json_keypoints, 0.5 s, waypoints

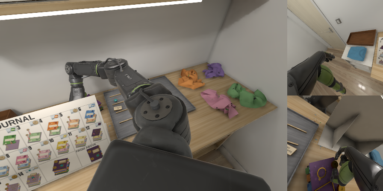R 474 -441 68, 2 -6 -100, -38 92 -7, 15, tips 14 26 106, 22 69 109, 6 45 69, -10 42 62, -22 40 56. L 498 221 524, 0 0 -100, -100 0 0, 96, tips 15 12 123, 21 -106 124, 4 -106 125, -13 -107 122, -28 -104 102. Base. Head -75 45. Camera 45 -80 623, 18 -69 -70, -97 -26 0
{"right": {"points": [472.2, -432.7, 188.2, 481.2, -456.9, 69.7, 467.8, -424.2, 67.3], "thumb": [13.6, 26.4, 106.4], "index": [21.9, 68.7, 108.8], "middle": [6.3, 45.0, 69.4], "ring": [-10.1, 42.2, 61.5], "little": [-21.7, 40.4, 55.9]}, "left": {"points": [497.8, 221.0, 643.9, 439.6, 221.0, 524.0, 555.6, 221.1, 523.8], "thumb": [15.0, 12.0, 123.1], "index": [21.1, -105.6, 124.2], "middle": [4.0, -106.2, 125.3], "ring": [-12.5, -106.9, 121.5], "little": [-28.1, -104.4, 102.2]}, "base": [0.0, 0.0, 0.000], "head": [-1.309, 0.779]}

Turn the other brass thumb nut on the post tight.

{"right": {"points": [472.3, -432.6, 188.5, 478.4, -449.5, 69.4, 470.8, -431.1, 68.1], "thumb": [8.7, 38.5, 105.0], "index": [26.3, 55.4, 106.2], "middle": [6.3, 45.0, 68.7], "ring": [-10.2, 42.1, 61.2], "little": [-21.1, 40.4, 55.5]}, "left": {"points": [498.1, 221.2, 643.7, 439.8, 221.2, 523.9, 555.8, 221.3, 523.6]}}
